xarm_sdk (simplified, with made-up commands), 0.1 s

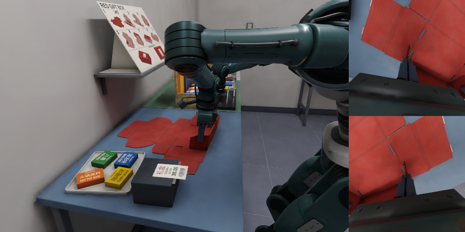R 458 -69 61, 13 3 -99, -2 -100 -3, 2. L 405 151 62, 13 3 -99, 48 -88 4, 2. Base. Camera 67 802 453, 53 -76 -38, -83 -55 -4
right.set_servo_cartesian([457.9, -69.0, 61.5, -178.0, -7.7, -1.4])
right.set_gripper_position(15)
left.set_servo_cartesian([404.5, 151.2, 61.9, 177.6, -7.4, 29.2])
left.set_gripper_position(15)
base.move(0.0, 0.0, 0.0)

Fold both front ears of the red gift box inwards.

right.set_servo_cartesian([457.5, -59.2, 58.5, -181.6, -7.7, 25.6])
right.set_gripper_position(2)
left.set_servo_cartesian([409.2, 141.8, 59.9, 181.3, -8.3, 2.1])
left.set_gripper_position(3)
base.move(-0.1, -0.1, 0.0)
